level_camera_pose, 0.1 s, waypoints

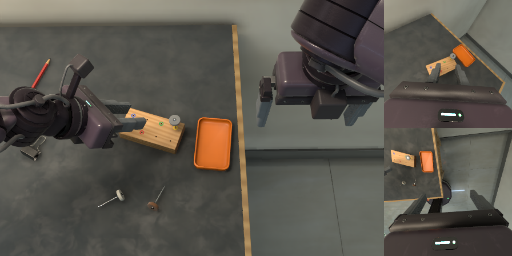R 152 541 280, 0 100 0, 100 0 1, 110. L -113 699 364, 60 71 38, 65 -15 -75, 36. Camera 826, -1 90 44, 100 1 0
R538635320500600500600500501110 L472675341560571538565485425036

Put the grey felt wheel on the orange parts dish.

L475682342572560536551490415036
